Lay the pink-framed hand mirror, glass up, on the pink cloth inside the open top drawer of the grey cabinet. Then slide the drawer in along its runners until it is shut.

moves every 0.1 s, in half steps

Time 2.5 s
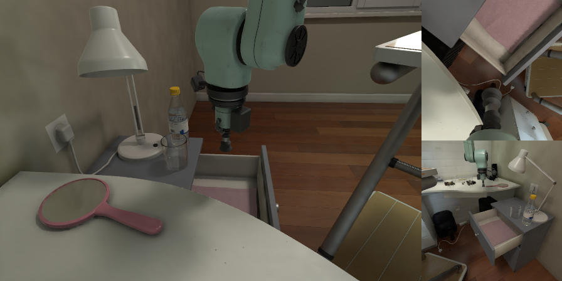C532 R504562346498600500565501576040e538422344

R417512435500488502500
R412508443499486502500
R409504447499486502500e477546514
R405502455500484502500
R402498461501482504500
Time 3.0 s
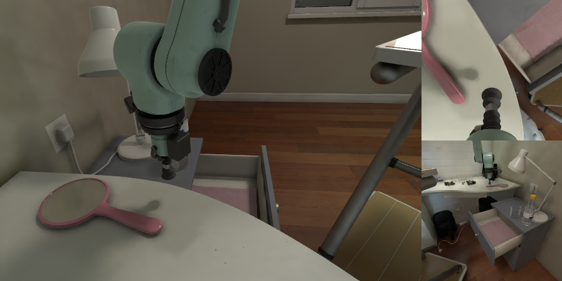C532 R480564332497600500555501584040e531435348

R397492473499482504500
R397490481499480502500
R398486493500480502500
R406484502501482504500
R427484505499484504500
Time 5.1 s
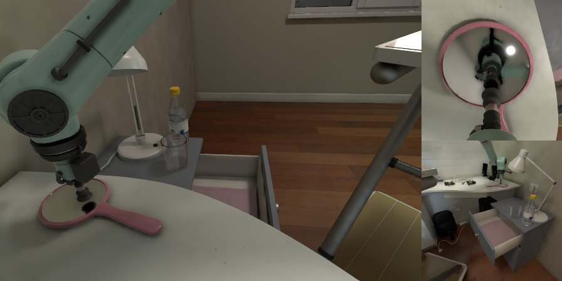C532 R444572327500600500534500594000e523473350

R502526500
R504512499
R504502499
R504490499
R502474500
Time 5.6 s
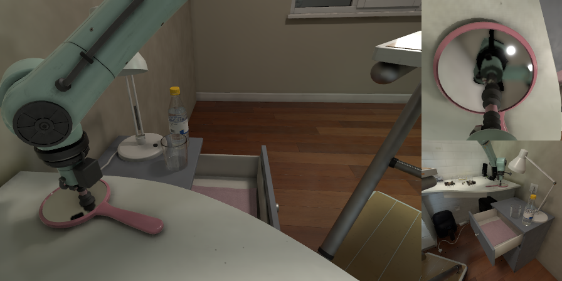C532 R444573327500600500534500594000e523475349

R502448500
R508434498
R514436499
R518452500500500498500
R513472501
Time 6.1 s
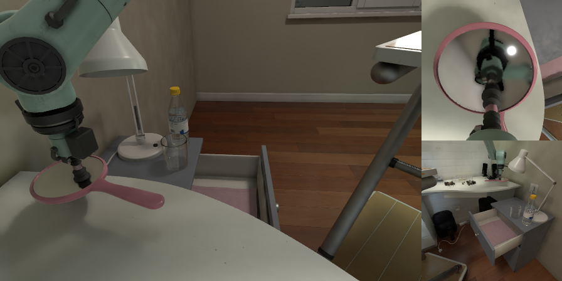C532 R447559327500600500534500594000e524461352

hold
hold
R502496500
R505496497
R527496492500506500500
R553498488500514502500
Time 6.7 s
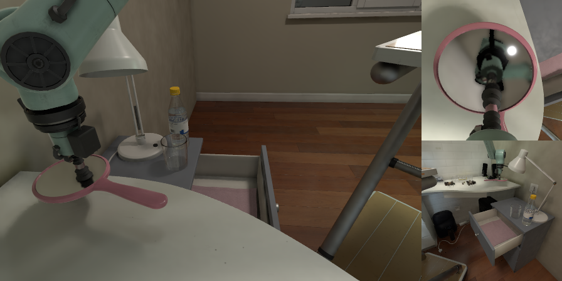C532 R449559326500600500536500593000e524457352

R579502487500524502500
R595502494500530500500
R598502508500534498500
R595502519500536498500
R587502531500536500500
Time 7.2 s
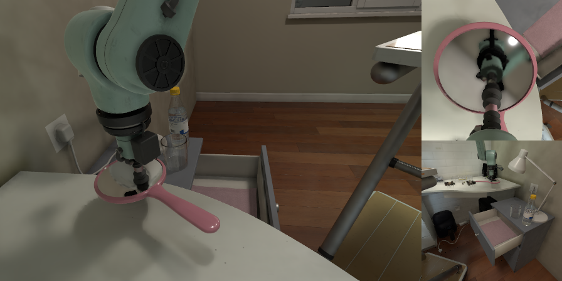C532 R474561326500600500561500579000e530438348

R580500541500534500500
R572500551500534500500
R565502559500536500500
R559502566500536498500
R555502575500536498500
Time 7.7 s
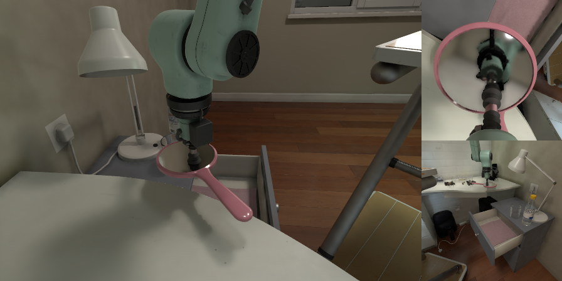C532 R493562341500600500585500553000e535427347

R551502585500534500500
R547504587502534500500
R544512590502536500500
R540524589500534500500
R535540586500532500500
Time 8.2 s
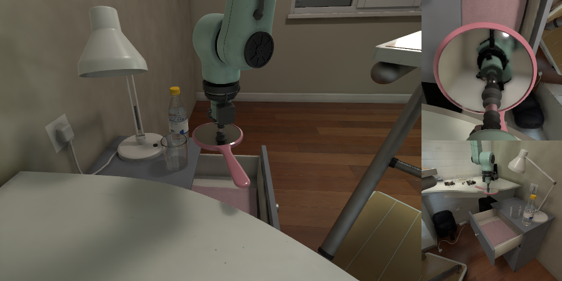C532 R505566365500600500598500522000e535427356

R531554579500530500500
R527568570500524500500
R521578561500520500500
R514584552500518502500
R511588545500516502500
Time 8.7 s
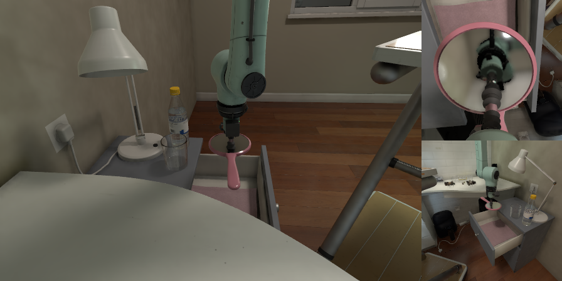C532 R512586383500600500600500499000e528445367

R506592535502512500500
R503596528502510500500
R499598523500508502500
R497598521
R495598515500504500500
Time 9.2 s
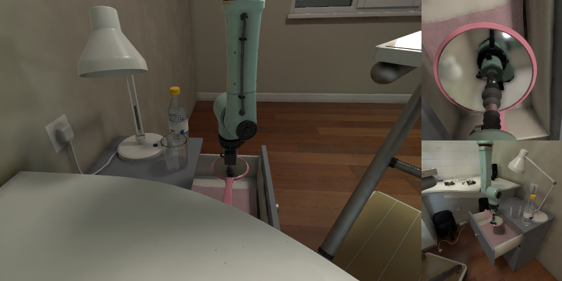C532 R512611391500600500600500491000e524472373

R495598512
R492598510500502502500
R492596508
R497586503
R500572500
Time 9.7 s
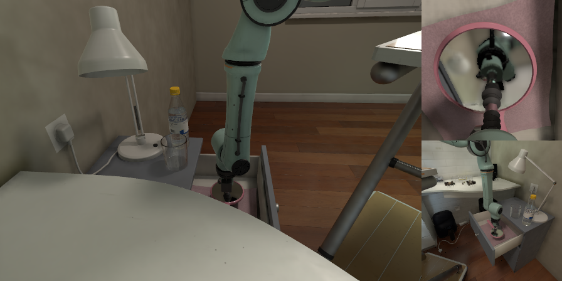C532 R510641394500600500599500488000e528500377

R500550500
R500532500
R500524500
R502520500
hold
